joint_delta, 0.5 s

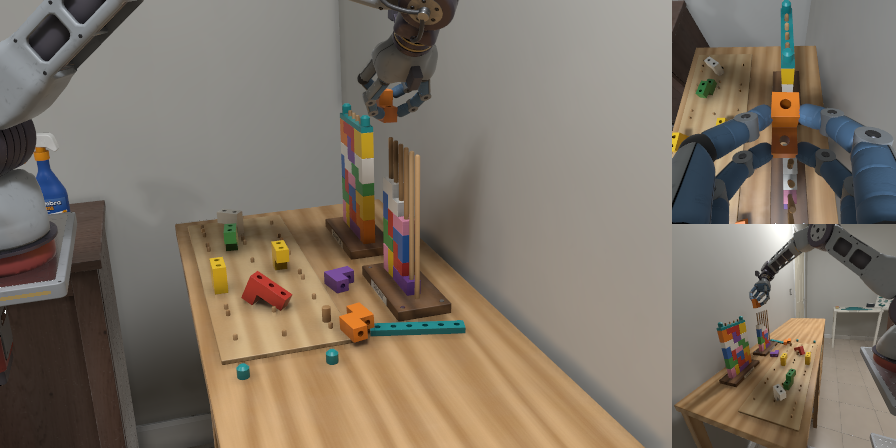R joints 25 44 64 41 94 -31, 889 -116 1158, 1 71 -70, 100 0 1, 18, tips 19 -15 147, 18 19 146, -18 17 146, -18 -17 146. Torso joints 453. Camera 499 -1220 1386, 24 91 -35, 96 -27 -4

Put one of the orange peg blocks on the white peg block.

R507521480497502494485t500511495i500484494m500484494r500514494
